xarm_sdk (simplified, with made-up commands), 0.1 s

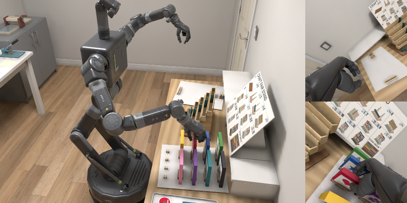R 577 -287 137, 0 0 -100, 99 16 0, 28, tips 15 25 124, 24 68 125, 6 69 126, -10 40 66, -22 39 60. L 369 431 360, 0 0 -100, -100 0 0, 16, tips 15 -31 124, 24 -62 126, 6 -63 125, -10 -40 66, -21 -39 60. Base. Camera 661 -1388 1128, -22 79 -57, 96 26 -1
right.set_servo_cartesian([576.5, -286.9, 137.4, 179.9, -0.2, 99.1])
right.set_gripper_position(247)
right.move_thumb(15.3, 25.4, 123.9)
right.move_index(23.6, 67.9, 125.2)
right.move_middle(6.2, 68.7, 125.6)
right.move_ring(-9.7, 40.2, 66.2)
right.move_little(-21.5, 39.0, 59.6)
left.set_servo_cartesian([369.4, 430.8, 360.0, -179.8, -0.3, -90.2])
left.set_gripper_position(143)
left.move_thumb(14.8, -31.2, 124.2)
left.move_index(23.7, -62.3, 125.6)
left.move_middle(6.4, -62.5, 125.0)
left.move_ring(-10.0, -40.2, 65.8)
left.move_little(-21.1, -39.2, 59.6)
base.move(0.0, 0.0, 0.0)

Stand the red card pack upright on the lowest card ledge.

right.set_servo_cartesian([576.5, -286.8, 137.7, 179.8, -0.2, 99.2])
right.set_gripper_position(194)
right.move_thumb(15.3, 28.4, 123.9)
right.move_index(23.6, 63.9, 125.2)
right.move_middle(6.2, 62.7, 124.6)
right.move_ring(-9.8, 39.7, 65.8)
right.move_little(-21.2, 38.5, 59.2)
left.set_servo_cartesian([369.5, 430.9, 359.9, -179.8, -0.3, -90.3])
left.set_gripper_position(139)
left.move_thumb(14.8, -31.3, 124.2)
left.move_ring(-10.1, -40.3, 65.5)
left.move_little(-20.9, -38.7, 59.7)
base.move(-0.1, -0.1, 0.0)
